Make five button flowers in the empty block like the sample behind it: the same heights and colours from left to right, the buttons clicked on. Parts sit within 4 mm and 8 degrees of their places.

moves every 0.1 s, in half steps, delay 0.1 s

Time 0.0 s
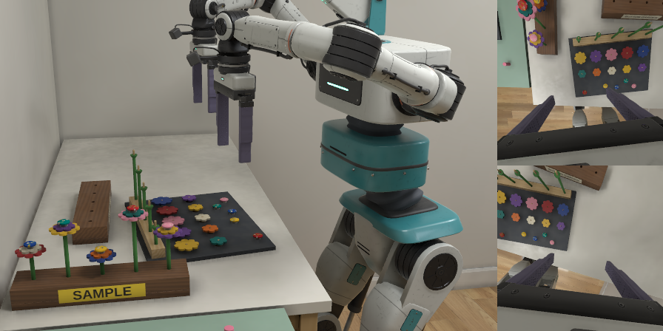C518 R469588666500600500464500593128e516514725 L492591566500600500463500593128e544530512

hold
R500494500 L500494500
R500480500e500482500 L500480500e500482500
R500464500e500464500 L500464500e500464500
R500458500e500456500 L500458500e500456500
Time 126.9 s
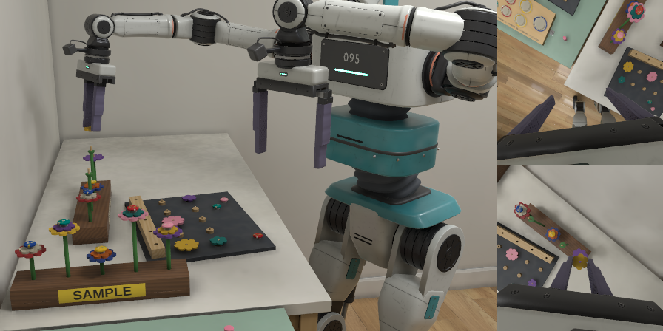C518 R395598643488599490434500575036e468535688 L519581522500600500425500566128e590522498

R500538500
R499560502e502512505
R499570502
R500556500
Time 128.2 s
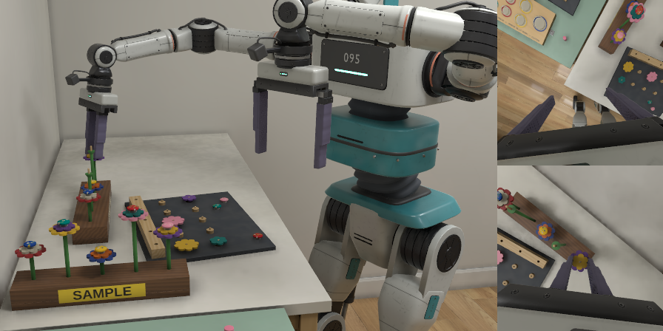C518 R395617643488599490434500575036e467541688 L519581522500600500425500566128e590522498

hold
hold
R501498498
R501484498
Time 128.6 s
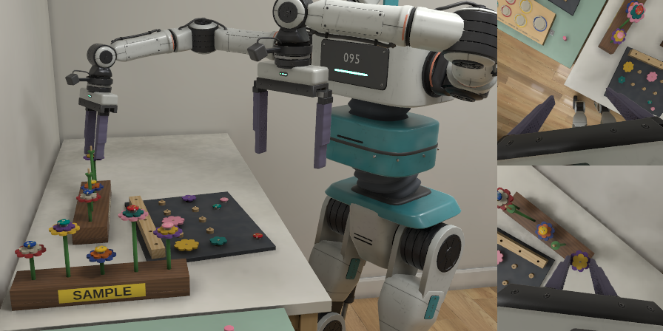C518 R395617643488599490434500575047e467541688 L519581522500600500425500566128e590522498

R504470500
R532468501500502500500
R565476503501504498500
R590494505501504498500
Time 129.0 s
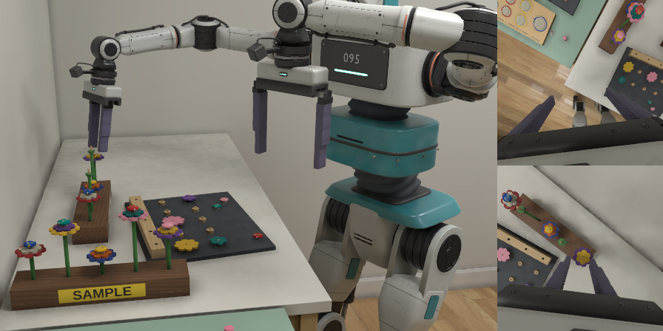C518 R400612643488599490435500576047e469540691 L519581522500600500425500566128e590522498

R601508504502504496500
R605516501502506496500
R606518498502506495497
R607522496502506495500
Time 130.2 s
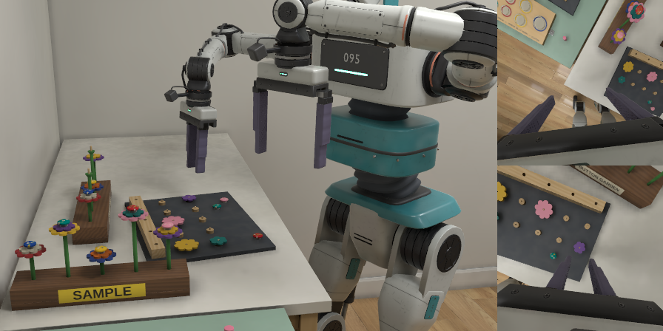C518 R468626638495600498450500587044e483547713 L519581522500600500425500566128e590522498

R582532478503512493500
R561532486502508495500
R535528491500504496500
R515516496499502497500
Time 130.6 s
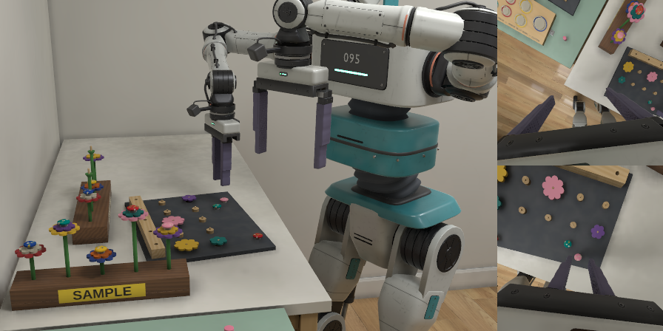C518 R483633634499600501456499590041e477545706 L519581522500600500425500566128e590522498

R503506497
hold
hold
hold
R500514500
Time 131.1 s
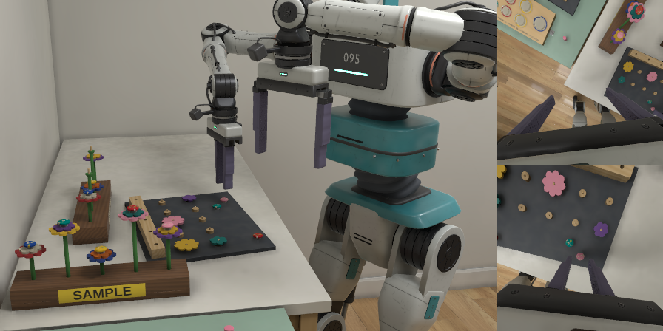C518 R484634633500600500457500590041e476546705 L519581522500600500425500566128e590522498

R500528500
R500538500
R500542500
R500536500
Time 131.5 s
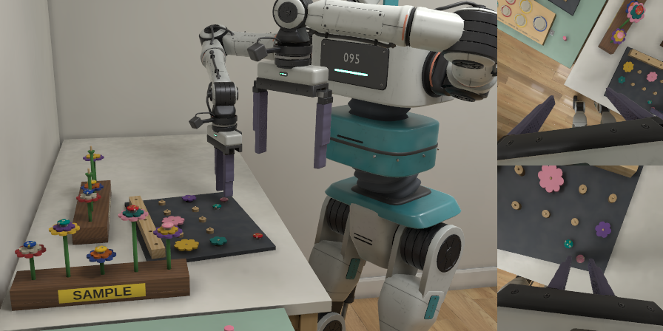C518 R484641634500600500457500590041e475547704 L519581522500600500425500566128e590522498

R500526500
R500514500
hold
hold
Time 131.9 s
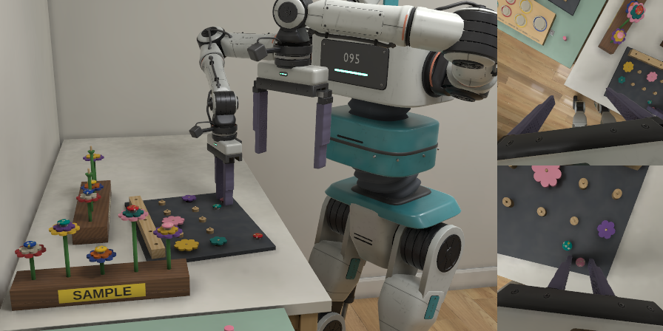C518 R484645633500600500457500590041e474548702 L519581522500600500425500566128e590522498

R500500500500500500472
hold
hold
hold
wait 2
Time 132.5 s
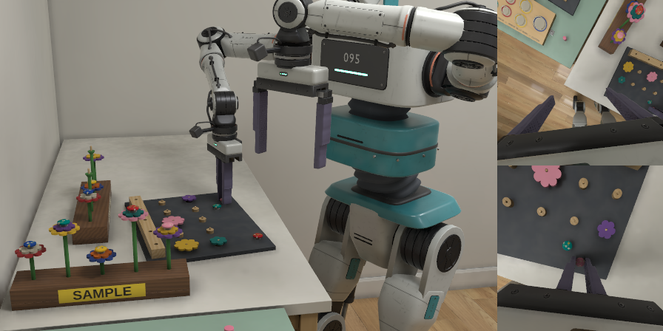C518 R484645633500600500457500590022e474548702 L519581522500600500425500566128e590522498

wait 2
R500484500
R495466502
R475452506
R451444511
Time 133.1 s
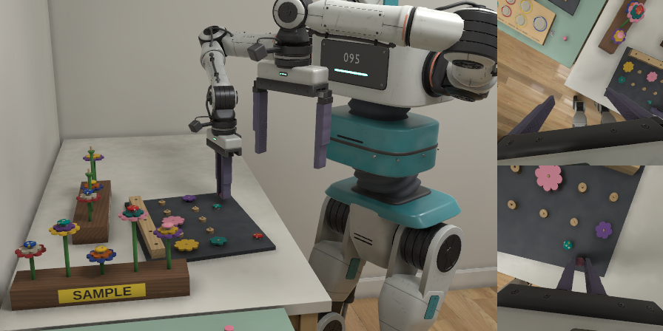C518 R483641634500600500457500590022e475547703 L519581522500600500425500566128e590522498

R432444515
R419446518
R413448518
R413448518
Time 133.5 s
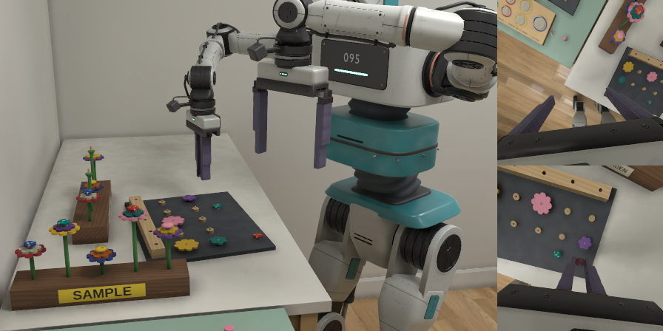C518 R468628637501600500457501590022e480546710 L519581522500600500425500566128e590522498

R413450518
R411452517
R409454516
R408454513
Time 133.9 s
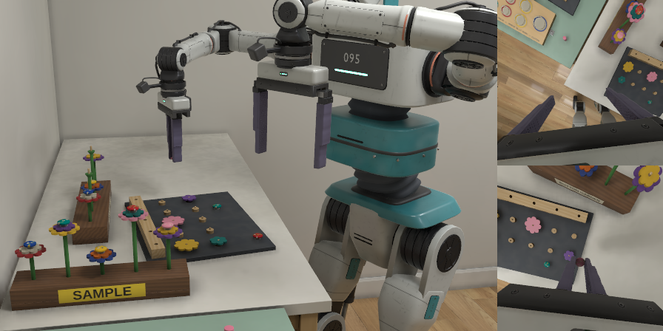C518 R451619641501600500457501590022e480545710 L519581522500600500425500566128e590522498

R407456511
R406460510
R405464507
R404468505e473472448
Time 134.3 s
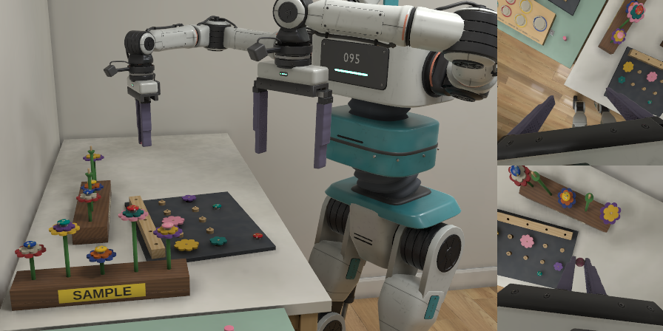C518 R428608643501600500457501590022e475541703 L519581522500600500425500566128e590522498

R401472501e471476438
R400474499e469482427
R407484497
R414490496
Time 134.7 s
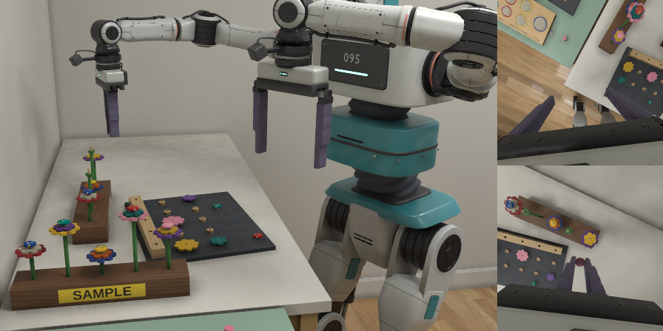C518 R407602643501600499457501590022e468537689 L519581522500600500425500566128e590522498

R438504496
R464518497
R482516501
R493508501
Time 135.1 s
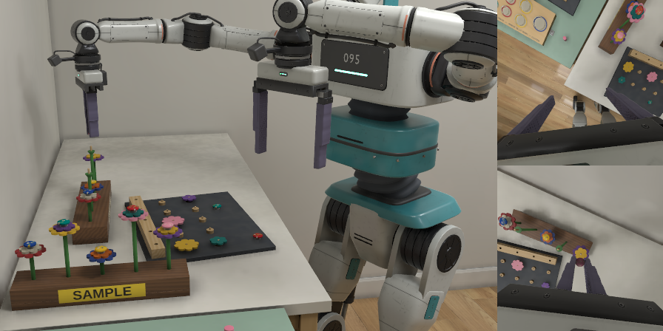C518 R396602643501600500457500590022e464537674 L519581522500600500425500566128e590522498

hold
hold
hold
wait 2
R502518501
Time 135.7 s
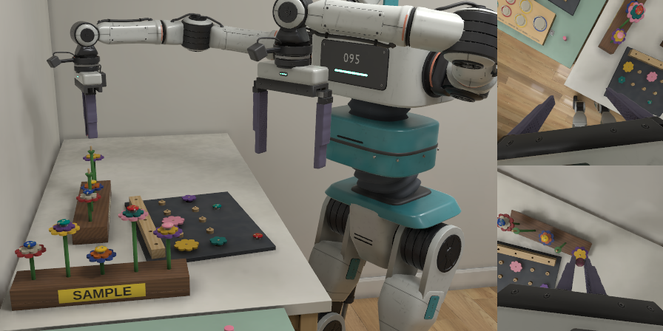C518 R395603643500600500457500590022e464538673 L519581522500600500425500566128e590522498

R502536501
R500546500
R501546498
R501538498
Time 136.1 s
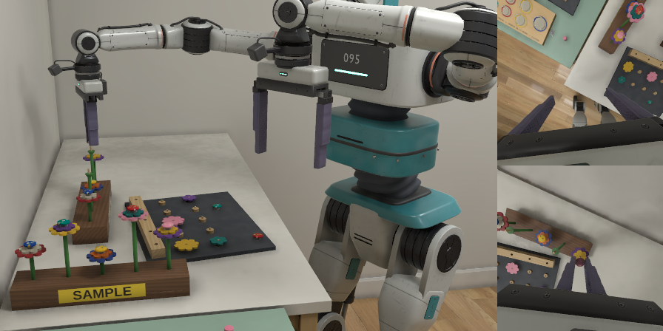C518 R395610643500600500457500590022e464541674 L519581523500600500425500566128e590522498

R500526500
R500520500
R500520500
R499524502
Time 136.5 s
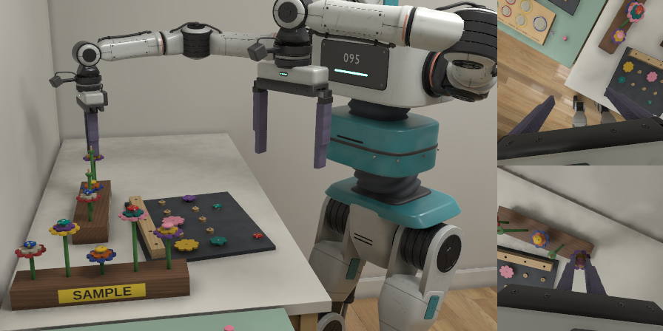C518 R395616643500600500457500590022e463543674 L519581522500600500425500566128e590522498

R499528502
R501530503
R502528505
R502520505
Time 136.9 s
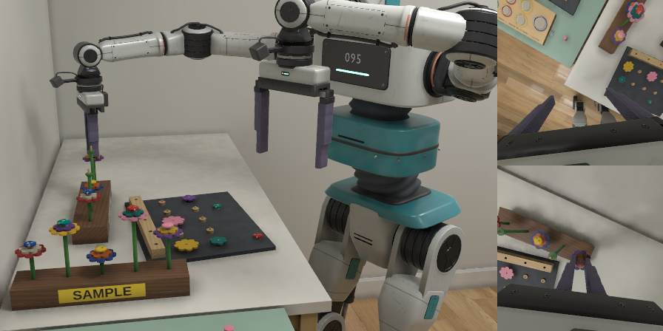C518 R395616642499600499457500590022e463544674 L520581522499600500425500566128e590522498

R500510504e503494499
R500500504
R500492504
R501490503
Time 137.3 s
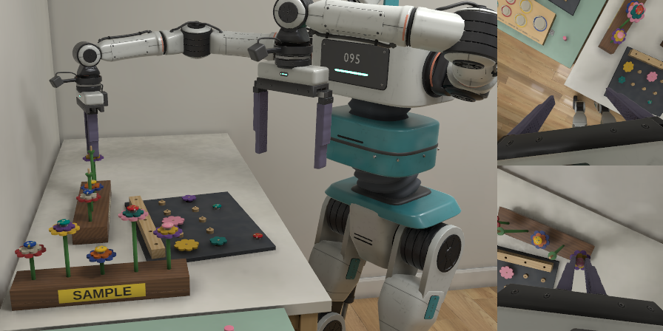C518 R395616642500600499457500590022e463543674 L519581522500600500425500566128e590522498

hold
hold
hold
hold
R500504500
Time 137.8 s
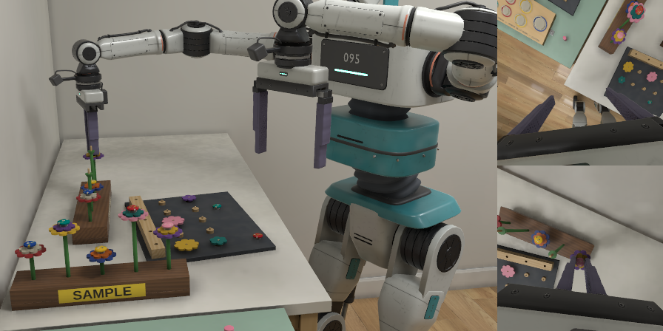C518 R395615643500600500457500590022e463542674 L519581522500600500425500566128e590522498

R500508500500500500513
R500508500
hold
hold
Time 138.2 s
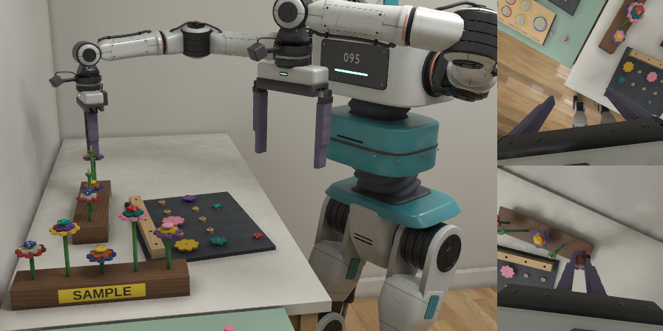C518 R395616643500600499457501590025e463543674 L519581522500600500425500566128e590522498

R500498500
R500484500
R505470498
R526470486
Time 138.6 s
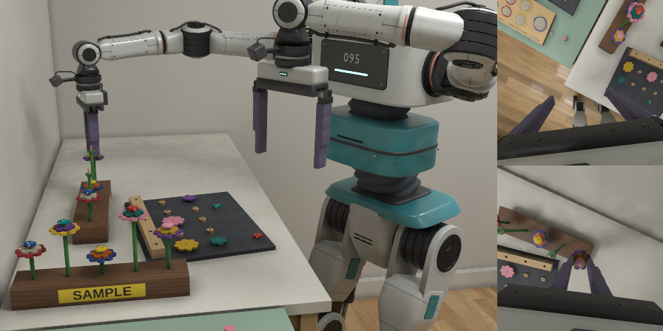C518 R395615643500600500457500590035e463542674 L519581522500600500425500566128e590522498

R553478471499496502504
R571496455498494504500
R580510444498494504507e515494544
R582518436497494503500e508498526
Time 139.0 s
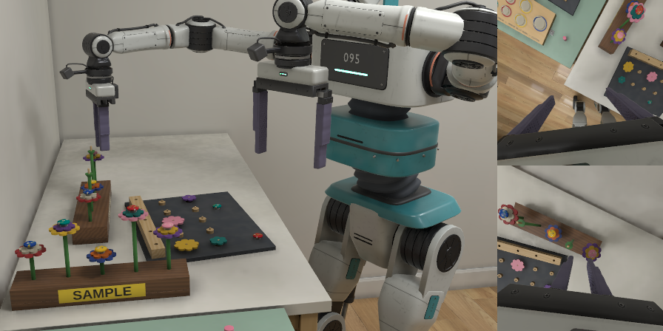C518 R405611637498600499455500589035e466540683 L519581523500600500425500566128e590522498

R579520432497494503503e505498513
R574522428497494503500
R571520427497492503503
R568522423497492503500
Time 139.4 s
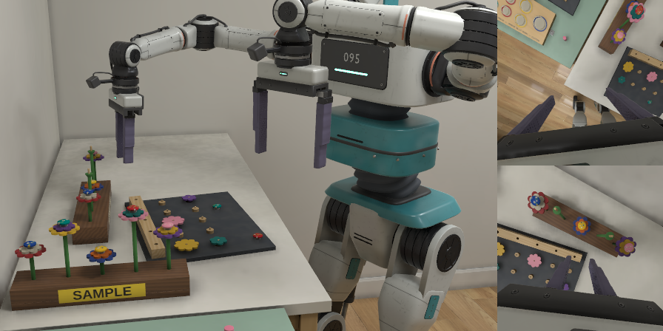C518 R422615622495600497451500587045e467539686 L519581523500600500425500566128e590522498

R565522420497492503504
R563522419497492503500e488498457
R559520417494492504503e489494451
R556520415494492504500e489498442
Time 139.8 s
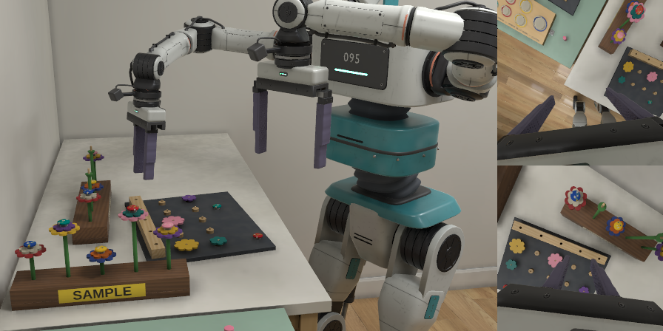C518 R437619605492600495446500584052e465539679 L519581522500600500425500566128e590522498

R554522415496492505504e489504436
R555522413496492505500e492506431
R557524414496492505503e496504426
R556522415496492505500
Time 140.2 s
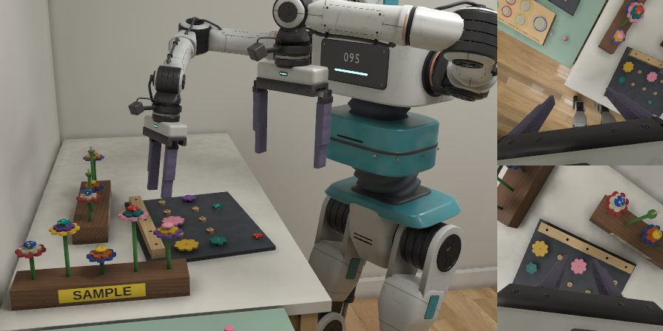C518 R447624589489599492441500581059e463540665 L519581523500600500425500566128e590522498

R554522415496492505504
R552522418496492505500
R546522427496492505500
R532522449497494503500e510506448
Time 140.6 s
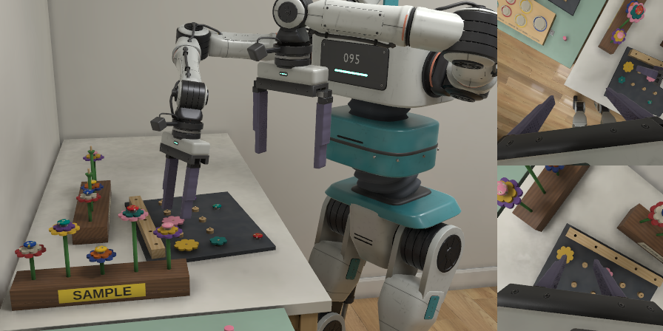C518 R461629568486598488436500577066e463542648 L519581522500600500425500566128e590522498

R518522471e507506470
R508514488
hold
hold
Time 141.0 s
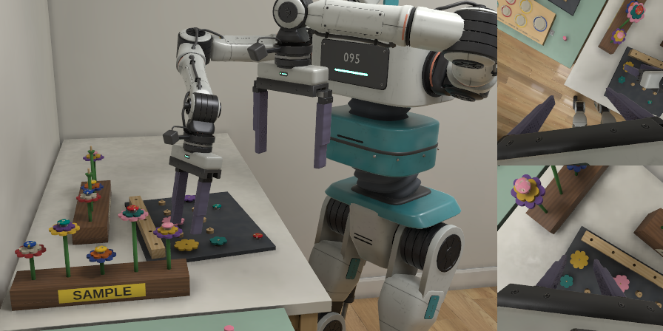C518 R466633560485598487434500575066e465544640 L519581522500600500425500566128e590522498

R500500500
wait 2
R500514500
R502528501
R501538503
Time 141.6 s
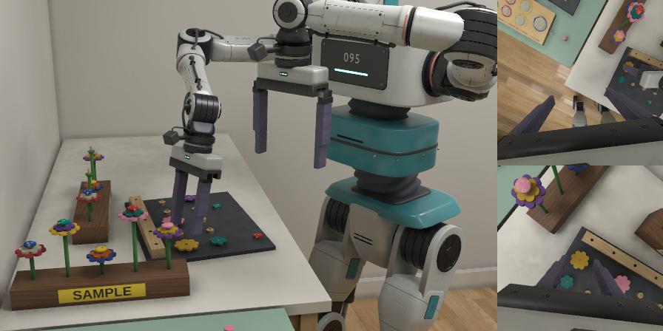C518 R466634560485598486434500575066e465544640 L519581522500600500425500566128e590522498

R500542500
R500536500
R500526500
R500514500
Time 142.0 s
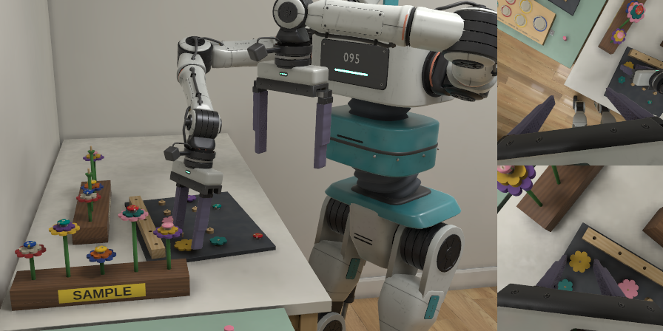C518 R466642560485598487434500575066e465549638 L519581522500600500425500566128e590522498

hold
hold
R500500500499500502477
hold
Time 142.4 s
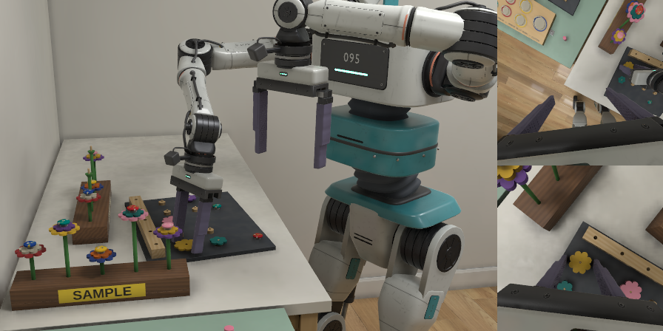C518 R466645560485598486434500575066e465550638 L519581522500600500425500566128e590522498

hold
hold
hold
hold
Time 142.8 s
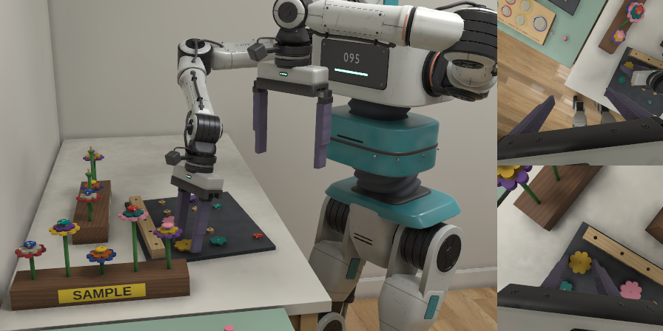C518 R466645560484598486434500575053e465550638 L519581522500600500425500566128e590522498

hold
hold
R500484500
R497466503
R483450514e495468520
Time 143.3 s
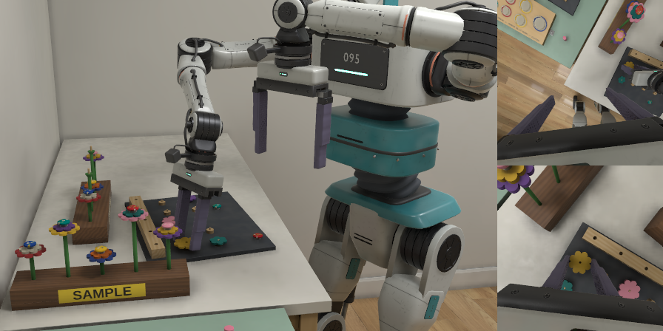C518 R466642560484598486434500575052e465550638 L519581522500600500425500566128e590522498

R465442528501502498500
R451438540501504498500
R439440547500506500500
R436440550500506500500
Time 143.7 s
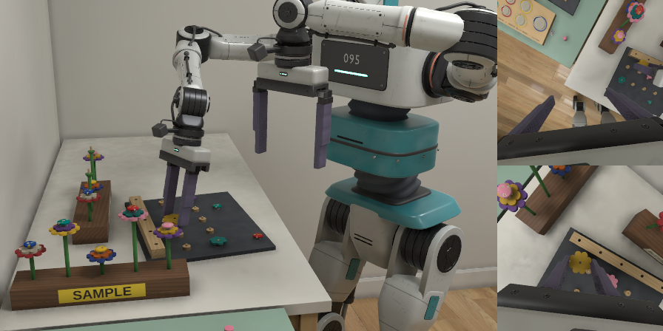C518 R457630567484598486436500576052e463543646 L519581522500600500425500566128e590522498

R436442550502506501500e498472554
R436442550502506501500e500472548
R434442549e502478545
R430442548500504500500e503486543
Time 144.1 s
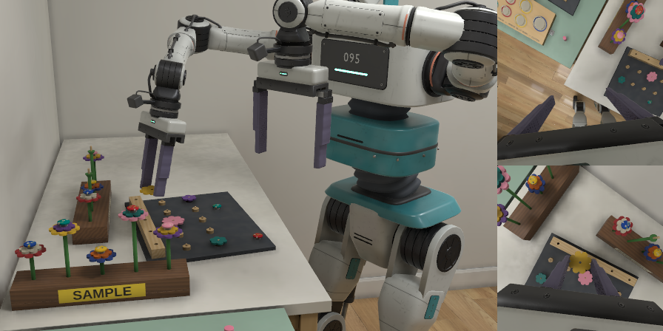C518 R443617578483598487439500579052e463537659 L519581522500600500425500566128e590522498

R428444547500506500500e504484535
R427446544502506501500
R426448541502506501500
R422450537500506500500
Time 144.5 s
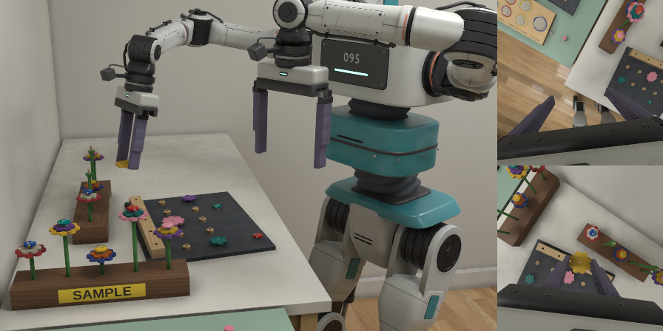C518 R428604588483598488442500581052e463534667 L519581522500600500425500566128e590522498

R419454534500504500500
R419464525502504501500
R423476516
R443496509501502503500
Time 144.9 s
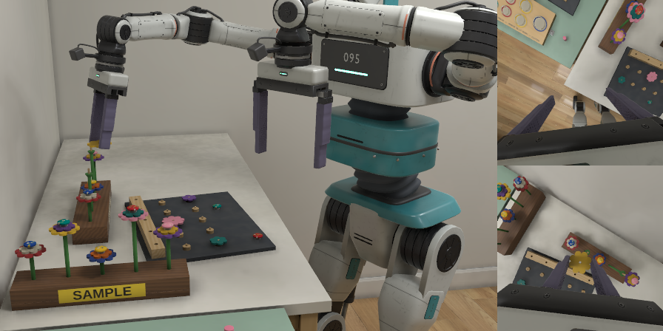C518 R410595594484598489444501583052e464533665 L519581523500600500425500566128e590522498

R468512503
R487514501
R496506500
hold
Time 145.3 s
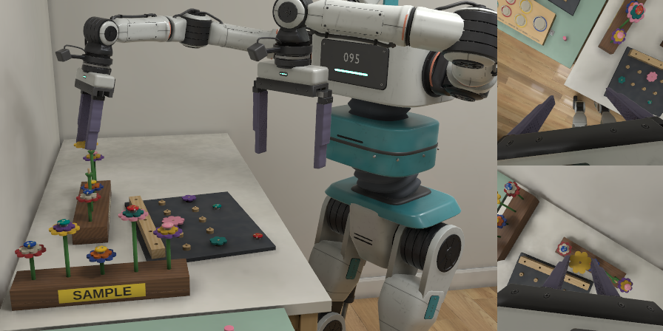C518 R404597595483598489445500583052e463534661 L519581522500600500425500566128e590522498

hold
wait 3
R500512500
R502528501e500504504
R503546503
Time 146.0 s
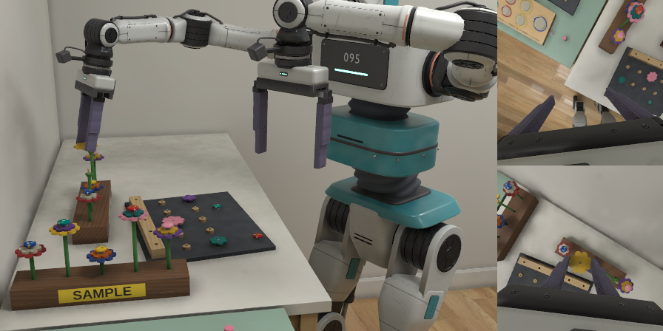C518 R404598595483598489445500583052e463535661 L519581522500600500425500566128e590522498

R501554503
R502550501
R502536501
R500524500
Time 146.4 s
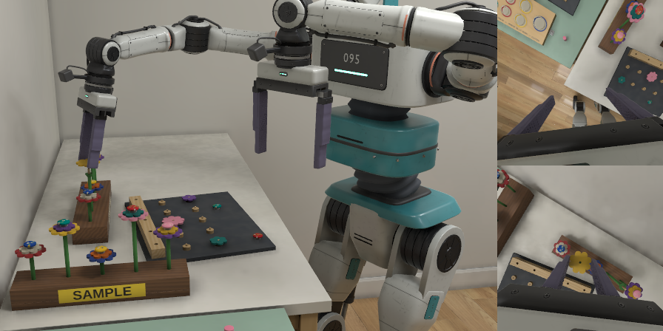C518 R404609596483598489445500583052e463538662 L519581522500600500425500566128e590522498

R500518500
R501518498
R501520498
R500512500
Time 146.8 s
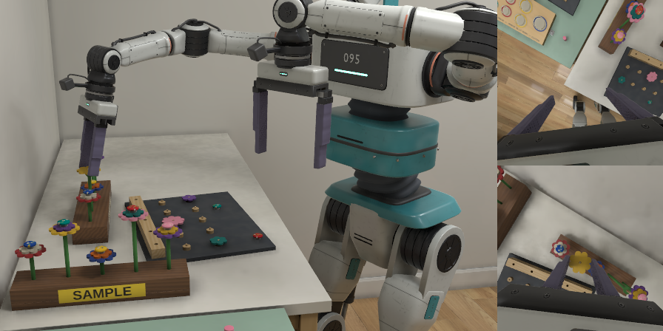C518 R404613596483598489445500583052e462540662 L519581522500600500425500566128e590522498

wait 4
R500500500500500500511
hold
hold
hold
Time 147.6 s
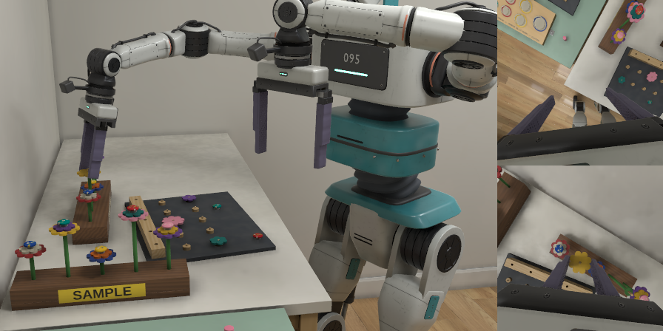C518 R404614596483598489445500583052e462541662 L519581522500600500425500566128e590522498

hold
hold
R500492500
R501476498
R509456504
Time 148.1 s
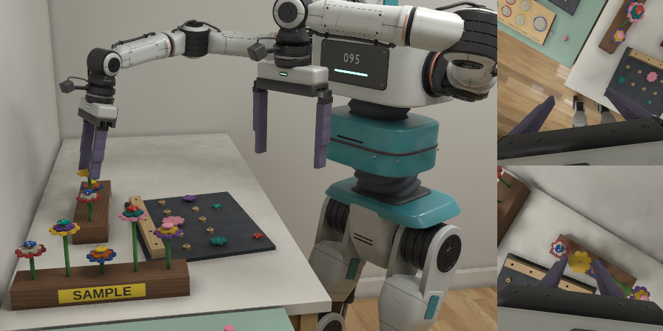C518 R404614596483598489445500583063e462541662 L519581522500600500425500566128e590522498

R525442513500498500500e506468531
R547456528501496498497e508472554
R570492538501492498500e512488576
R584522547501490498500
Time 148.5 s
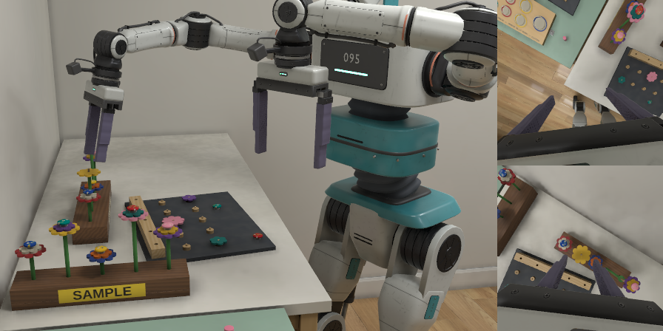C518 R408604597482598488444500583063e463535669 L519581522500600500425500566128e590522498

R587534550502492496500
R585536549502492496500
R584538551502490496500
R582540552502488496496
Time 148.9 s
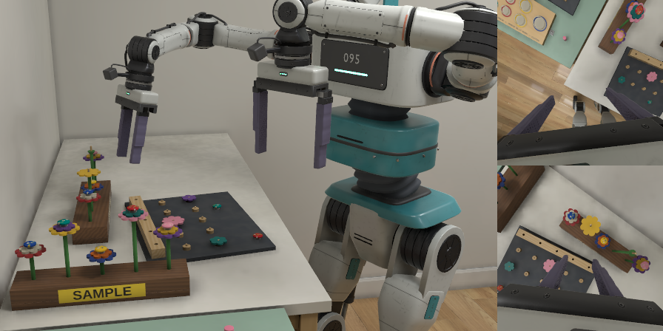C518 R428610609484598488438499579060e467538687 L519581522500600500425500566128e590522498

R578542555502488496500
R576546556502488496500e532518561
R575548558503488497500
R568548557503488497497
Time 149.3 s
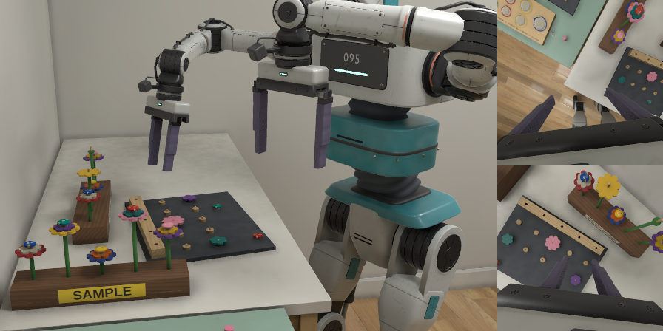C518 R445619621486598488431500573056e474543701 L519581522500600500425500566128e590522498

R560550556502488496500
R544544544502490496500
R526538529502494496500
R513526515501496498500
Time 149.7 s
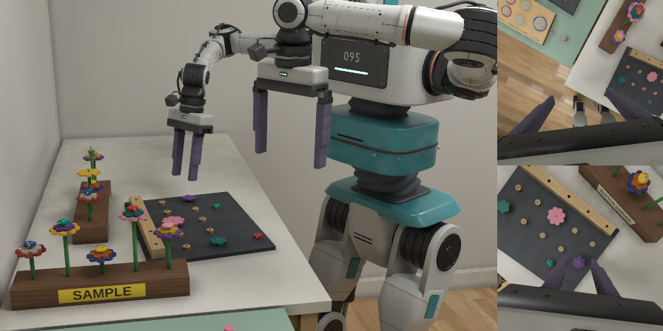C518 R458629632489599488426500567053e482547712 L519581523500600500425500566128e590522498

R505512504
hold
hold
hold
hold
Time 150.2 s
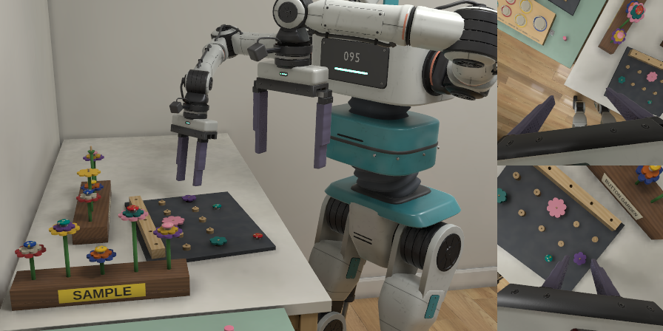C518 R460633634490599488424500565053e483548714 L519581522500600500425500566128e590522498

R500512500
R499528502
R499540502
R500544500
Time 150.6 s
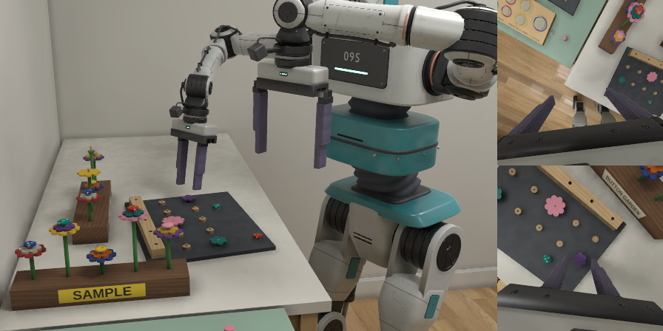C518 R460637634490599488424500565053e482548713 L519581522500600500425500566128e590522498

R500536500
R502526501
R500514500
hold
